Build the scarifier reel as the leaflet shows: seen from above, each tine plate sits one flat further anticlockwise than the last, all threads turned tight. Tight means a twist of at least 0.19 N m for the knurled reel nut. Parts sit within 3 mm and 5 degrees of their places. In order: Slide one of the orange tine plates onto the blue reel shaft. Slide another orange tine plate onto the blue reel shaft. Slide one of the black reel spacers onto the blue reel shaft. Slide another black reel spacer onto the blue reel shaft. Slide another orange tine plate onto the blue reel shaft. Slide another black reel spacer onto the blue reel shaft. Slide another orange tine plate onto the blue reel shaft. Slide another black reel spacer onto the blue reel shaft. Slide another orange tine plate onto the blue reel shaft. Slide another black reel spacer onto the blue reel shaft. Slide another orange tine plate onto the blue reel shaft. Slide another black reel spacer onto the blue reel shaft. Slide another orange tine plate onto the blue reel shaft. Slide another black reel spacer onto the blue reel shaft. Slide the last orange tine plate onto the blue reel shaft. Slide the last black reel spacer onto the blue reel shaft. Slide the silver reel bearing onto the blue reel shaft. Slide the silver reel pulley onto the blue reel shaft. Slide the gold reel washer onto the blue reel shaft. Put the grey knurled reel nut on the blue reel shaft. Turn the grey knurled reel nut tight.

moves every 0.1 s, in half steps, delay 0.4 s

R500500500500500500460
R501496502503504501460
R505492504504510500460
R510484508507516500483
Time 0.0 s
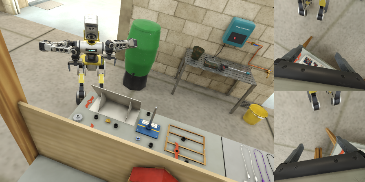C542 R408755572500600500598500518110e338711587 L478735587500600500598500518110e530694635

R514476510513524501500
R517472513515530502500
R517472513514532500500
R517472513516532499500
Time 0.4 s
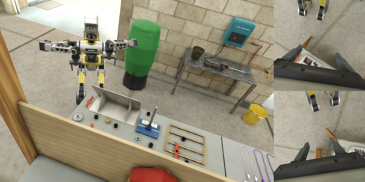C542 R408754572500600503599500513060e338710587 L478735587500600500598500518110e530694635

R516470514517532497500
R517470513515532498500
R517472513514532496500
R517472513516530495500e499488506
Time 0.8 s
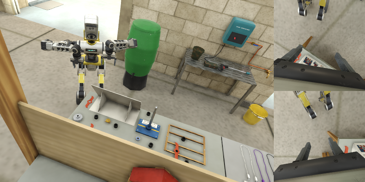C542 R412747575501599514600500490060e343708586 L478735587500600500598500518110e530694635

R516470511515532493500
R516472511515532493500
R516472511514532491500
R515472512514532491500
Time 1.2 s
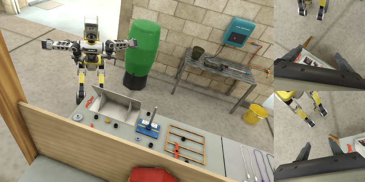C542 R416741578509597524594500466060e344706586 L478735587500600500598500518110e530694635

R515470512514530491500
R516470511512530490500
R516470511511532488500
R515472512511532488500
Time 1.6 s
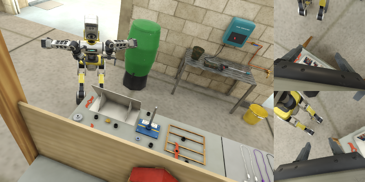C542 R419734580521593531583500444060e343704587 L478735587500600500598500518110e530694635

R516472511510532489500e477492517
R516472511509532487500e477490519
R515472512508532486500
R514470510508532486500
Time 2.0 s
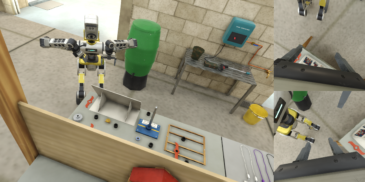C542 R423728583536587532567500426060e340703589 L478735587500600500598500518110e530694635

R514470510508530486500
R515472512507530484500
R515472512505532485500
R514472510503530486500
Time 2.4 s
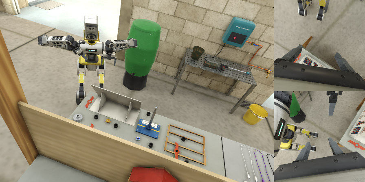C542 R426721585552581527546500411060e335702593 L478735587500600500598500518110e530694635

R513476509503526486500
R509482506503520489500
R505488504500514493500
R504492502501508497500
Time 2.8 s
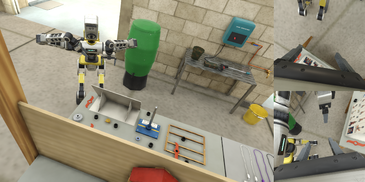C542 R430715588566573516524500403060e329701597 L478735587500600500598500518110e530694635

R501498502
hold
hold
hold
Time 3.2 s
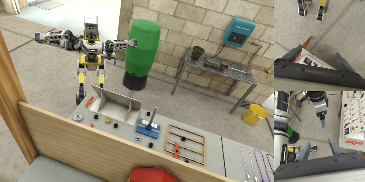C542 R431711589573568507510500400060e326700601 L478735587500600500598500518110e530694635

Le497492507
Re499496506 Le491478515
Le487470520
Le483468522
Le482470521
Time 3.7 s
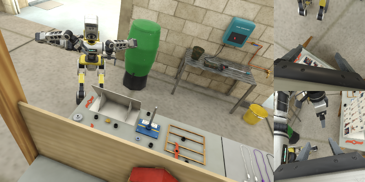C542 R432711589573568507509500400060e326700601 L478735587500600500598500518110e530694635

hold
hold
hold
L499506503500494500460
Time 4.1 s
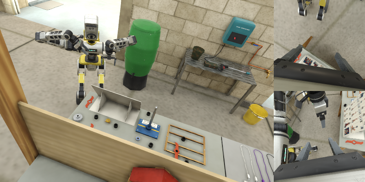C542 R432711589573568507509500400060e326699602 L478735587500600500598500518110e528688639

L499514506503486501460
L501522509504476502460
L500528512504468502483e501498506
L499532513506464501500e500496507
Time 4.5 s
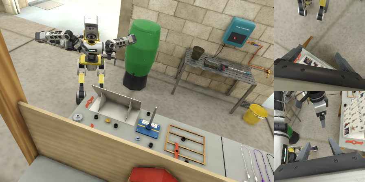C542 R432711589573568507509500400060e326699602 L478735587500600500598500519110e526686640

L499532513506464501500e504502502
L499532513504464502500e515516498
L499532513504464502500e519520497
L500532512505464504500e514514500
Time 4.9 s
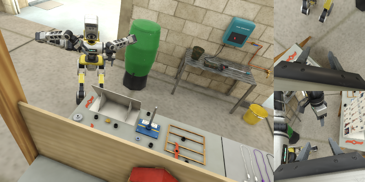C542 R432711589573568507509500400060e326699602 L478740589498600502592500538060e527686641

L500532512505464504500e512510504
L500534512505464504500e520522502
L500534512503464505500e520526502
L500532512502464503500
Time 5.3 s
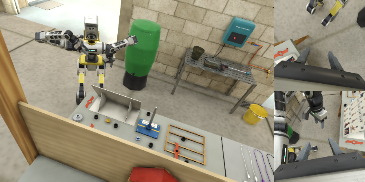C542 R432711589573568507509500400060e326699602 L478748592496600505578500562060e530689641

L499532513502464503500
L500532512503464505500e522524505
L502532511501464506500e525530506
L500532512501464506500
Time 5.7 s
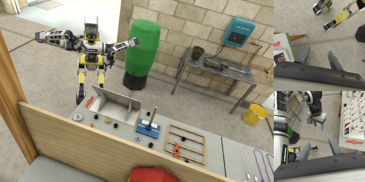C542 R432711589573568507509500400060e326699602 L478755595491599506558500582060e533693642

L500532512501464506500e519524512
L502532511500464504500e522534509
L502532511500464504500
L500532512500464504500e522534512
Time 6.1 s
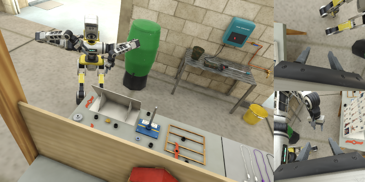C542 R432711589573568507509500400060e326699602 L478762597485599505533500594060e537697643

L500532512500464504500e523536514
L503532512499464506500e522540517
L503532512499464506500e522538519
L503532508500464507500e514526519
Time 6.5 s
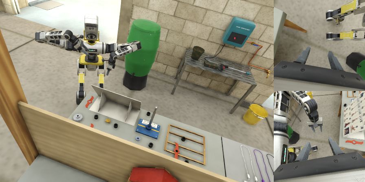C542 R431711589573568507509500400060e326699602 L478770600481598501505500600060e542703646

L501532506499464506500e511526514
L498528501497466507500e512532511
L494526494496466509500
L489524483496464509500
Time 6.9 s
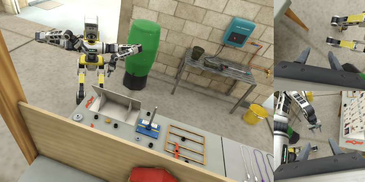C542 R432711589573568507509500400060e326699602 L479777602477597494478500597060e547712649

L486520474494466509500
L481516467490466511500
L478512457490466514500
L473508449490468514500
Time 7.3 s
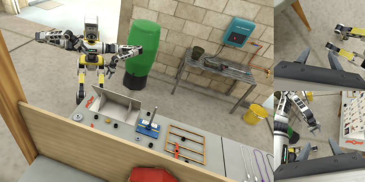C542 R432711589573568507509500400060e326699602 L478783602474595486452500588060e549717652

L469506439487470513500
L465504430484470512500
L462500425482470513500
L460496417480470513500e466502434
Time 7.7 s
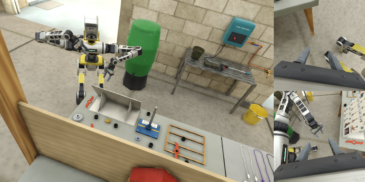C542 R432711589573568507509500400060e326699602 L473787593471592472431500573060e548718648

L456496412480470513500e461508430
L454494411479472511500e458520430
L455494410478472509500e451530429
L458494411478470509500e446530433
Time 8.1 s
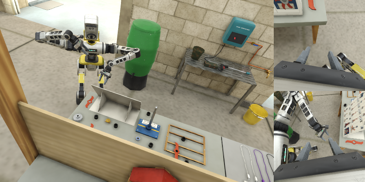C542 R432711589573569507509500400060e326699602 L465787578470584455417500555060e543718635

L460494410476470508500e438530435
L465490406479468504500
L469488406483466503500e427514444
L479486407489464502500e419500450
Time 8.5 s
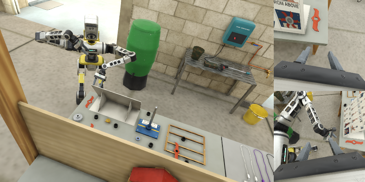C542 R432711589573569507509500400060e326699602 L455786558475573437407500536060e533722620

L490484409494464499500e418500457
L502480413502464499500e428498468
L513482423507464500500
L519492436510468501500
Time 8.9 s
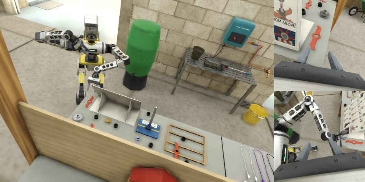C542 R432711589573569507509500400060e326699602 L447784538490563423401500513060e518727606

L520508452510474501500
L514520473507484500500
L505526490
L503516498
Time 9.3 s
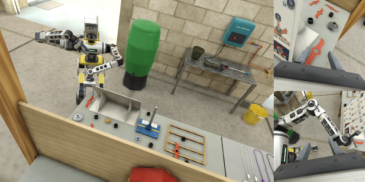C542 R431711589573569507509500400060e326699602 L447781519511565424401500486060e502727599

hold
hold
L500500500
hold
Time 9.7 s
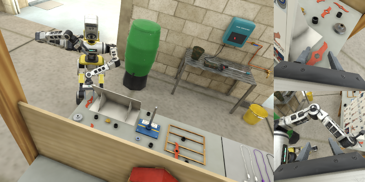C542 R432711589573568507509500400060e326699602 L449785514518568429403500476060e495730596

hold
L499518503501500502493
L499534503
L501538502
L499530503
L498516501
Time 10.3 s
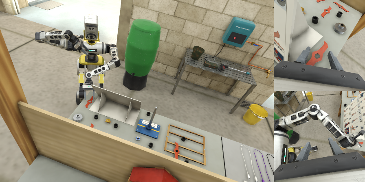C542 R431711589573568507509500400060e326699602 L449786514518568429403500476060e495730596

hold
L500502500
L500502500500500500500
L500502500500500500460
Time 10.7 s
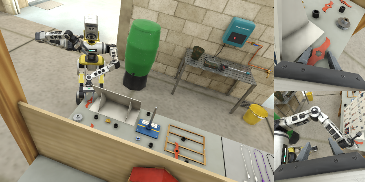C542 R431711589573568507509500400060e326699602 L449793515517568429403500476053e494734596

L500502500500500500460
L500502500500500500460
L502502499500500500490
L502502499500500500490
L502502499500500500490
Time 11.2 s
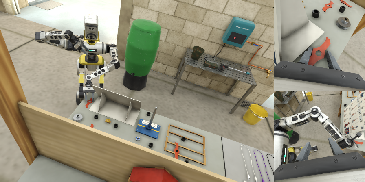C542 R431711589573568507509500400060e326699602 L449793515518568429403500476041e494735596

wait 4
R488496489500508500500 L500482500
R476490477500516500500 L499462506
R460484463499524498500 L491448531e516460507
R449480452499532498500 L484448562
R444478448500536500500 L479460584
R443476446501538502500 L478472597502502499500
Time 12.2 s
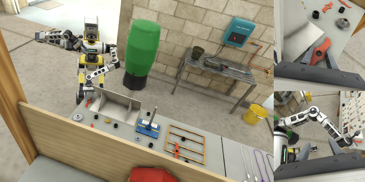C542 R430711587573569504505500400060e325699602 L449790515517568429403500476041e495734596

R442476445500538500500 L487466596502510499500
R442478445500536500500 L496454588500518500500e546458525
R442478445500536500500 L512444561500526500500
R443476446498538501500e491492522 L524440534500534500500
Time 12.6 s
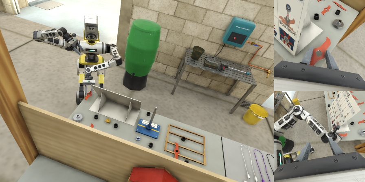C542 R418706577572568486481500402060e319701608 L445781530517568429403500477041e499726598

R443476446498538501500 L531438516500536500500
R441476447500538500500 L534438505500536500500
R439478444500538500500 L534440502500536500500
R442478445501538502500 L533440503500536500500
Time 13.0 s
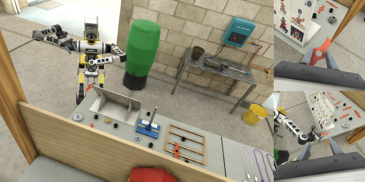C542 R405701565565568466454501411060e315701612 L446770546505568427400500493041e509718603

R443478446501536502500 L534440502502536499500
R441478447498536501500 L534440502500536500500e543490553
R445480450498534501500 L535442504500538500500e538498549
R453480459500530500500 L535440504500538500500e532506539
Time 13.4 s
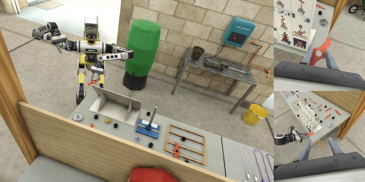C542 R392696553553568449430500428060e314700615 L454757547485568428402500521041e526714615

R466486469500522500500 L534440502500536500500
R478492481500514500500 L533442503499536498500
R489496490500508500500 L534442505499538498500
L534442505500538500500
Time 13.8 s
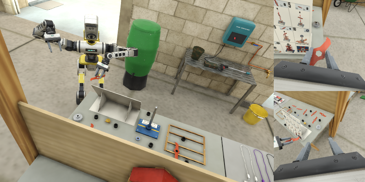C542 R379691542537568437414500449060e316697615 L461744548466568436412500547041e536713627

R500500500 L534442505500536500500
L534440505500536500500
L534440505500538500500
L534444505499536498500
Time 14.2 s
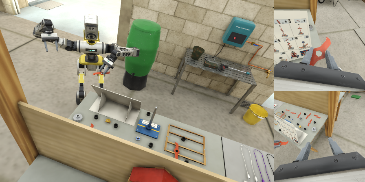C542 R375689538531568434409500458060e317695615 L469730549449568447428500570041e540715631

L531448504499532498500
L525452503500528500500
L518466503500522500500
L513480501500514500500
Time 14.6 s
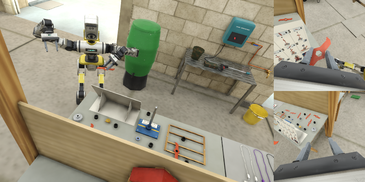C542 R375689538531568434409500458060e317695615 L477717550436568464450499587041e538714628

L507490500
hold
hold
hold
